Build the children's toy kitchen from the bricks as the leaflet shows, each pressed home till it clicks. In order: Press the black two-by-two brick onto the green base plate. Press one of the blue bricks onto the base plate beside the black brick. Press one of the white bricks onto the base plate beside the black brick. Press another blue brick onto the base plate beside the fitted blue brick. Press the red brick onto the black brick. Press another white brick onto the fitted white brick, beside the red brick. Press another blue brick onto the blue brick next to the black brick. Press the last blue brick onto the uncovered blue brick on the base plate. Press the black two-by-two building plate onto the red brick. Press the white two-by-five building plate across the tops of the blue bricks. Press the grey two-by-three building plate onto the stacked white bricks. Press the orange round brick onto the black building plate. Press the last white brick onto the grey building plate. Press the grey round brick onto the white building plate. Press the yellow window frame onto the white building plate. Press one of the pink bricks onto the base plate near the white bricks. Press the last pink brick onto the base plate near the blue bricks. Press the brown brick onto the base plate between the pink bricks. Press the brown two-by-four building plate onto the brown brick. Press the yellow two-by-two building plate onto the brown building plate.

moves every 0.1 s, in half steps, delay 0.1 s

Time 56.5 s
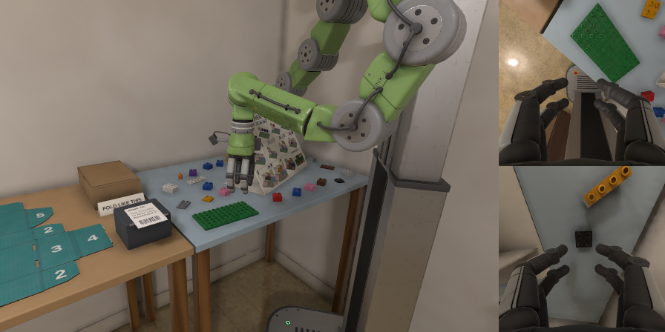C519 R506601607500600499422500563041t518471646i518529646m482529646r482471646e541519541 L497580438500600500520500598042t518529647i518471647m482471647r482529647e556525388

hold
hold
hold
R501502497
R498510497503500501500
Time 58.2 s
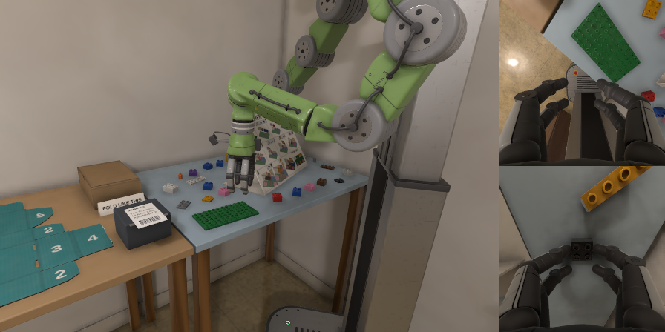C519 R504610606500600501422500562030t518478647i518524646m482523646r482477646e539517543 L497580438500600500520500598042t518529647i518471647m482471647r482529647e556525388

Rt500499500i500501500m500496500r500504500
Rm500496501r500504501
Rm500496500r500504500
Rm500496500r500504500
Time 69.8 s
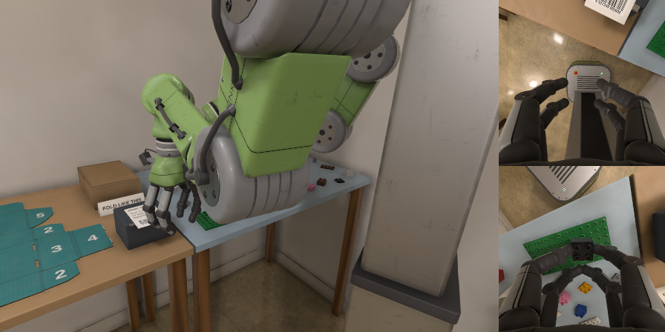C519 R482598454500600500407500463025t518481646i518522646m482505646r482495646e548534415 L464580388500600500553500584042t518529647i518471647m482471647r482529647e501525321

R542512511501470498500
R537514512501474498500
R526524509500482500500
R517532504500488500500
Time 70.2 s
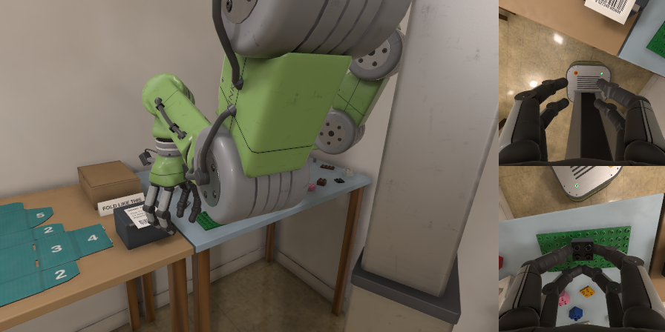C519 R490601457500600500416500446025t518481646i518522646m482505646r482495646e552534412 L464580388500600500553500584042t518529647i518471647m482471647r482529646e501525321

R509530502
R504520501
R501510498
hold
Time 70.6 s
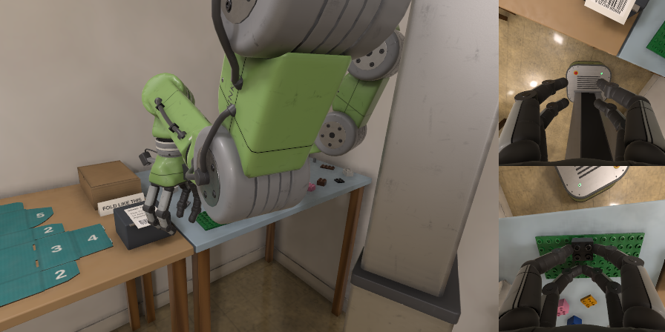C519 R491606457500600500417500444025t518481646i518522646m482505646r482495646e552535412 L464580388500600500553500584042t518529647i518471647m482471647r482529647e501525321

R501500498
hold
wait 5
R503498500503498503500
R506498499505498504500
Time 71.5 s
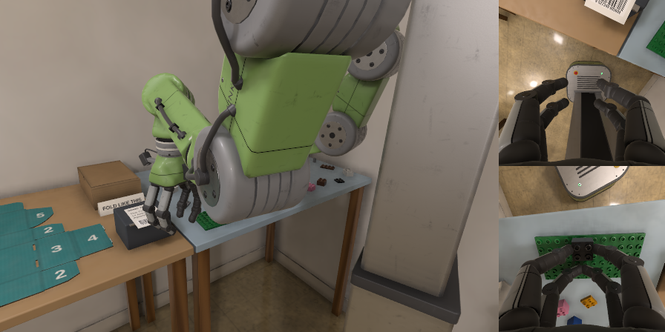C519 R491606457500600500417500444025t518481646i518522646m482505646r482495646e553535411 L464580388500600500553500584042t518529647i518471647m482471647r482529647e501525321

R506502499503498503500
hold
R503502500
R501502498
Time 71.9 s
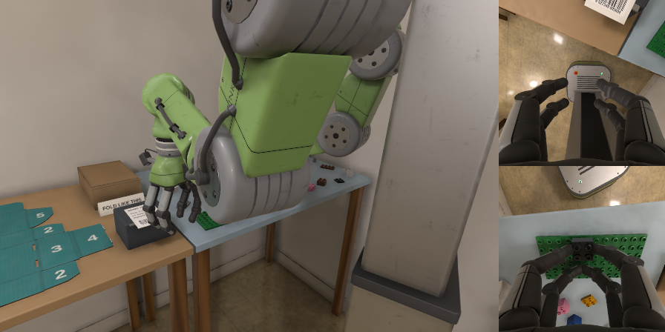C519 R491607458498600502418500443025t518481646i518522646m482505646r482495646e554535411 L464580388500600500553500584042t518529647i518471647m482471647r482529646e501525321

R501504498
R500506500
hold
hold
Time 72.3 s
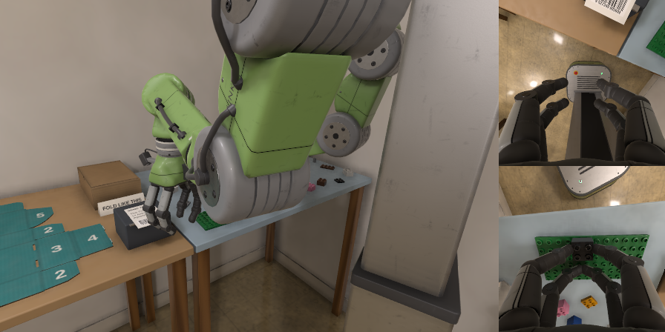C519 R491608458498600502418500443025t518481646i518522646m482505646r482495646e554535411 L464580388500600500553500584042t518529647i518471647m482471647r482529647e501525321

R500500500
R500500497
hold
R504502498
hold
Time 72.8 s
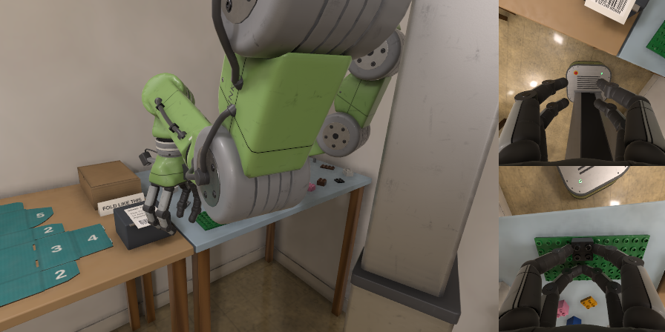C519 R491608457498600502418500443025t518481646i518522646m482505646r482495646e554535411 L464580388500600500553500584042t518529647i518471647m482471647r482529647e501525321

R504502501
R502508501
R500512500
R501516498
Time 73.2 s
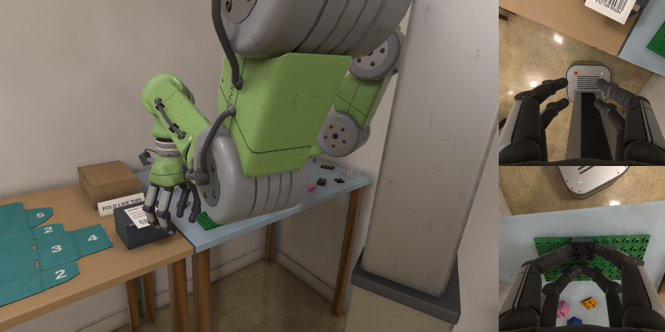C519 R492609458498600502418499443025t518481646i518522645m482505646r482495646e554535411 L464580388500600500553500584042t518529647i518471647m482471647r482529647e501525321

R501520498
hold
Rt500528486i500462480
hold
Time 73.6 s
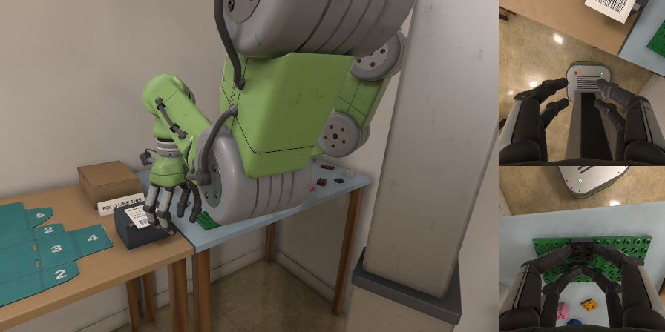C519 R491609458498600502418500443024t518481646i518521645m482505646r482495646e553535411 L464580388500600500554500584042t518529647i518471647m482471647r482529647e501525321

hold
R501508498t500515495i500479493m500479489r500521489
R500500500t500500501i500499500m500499500r500501500
R500498500t500499500i500501500m500501500r500499500
Rt500499500i500501500m500501500r500499500
R500498500t500499499i500501500m500501499r500499499
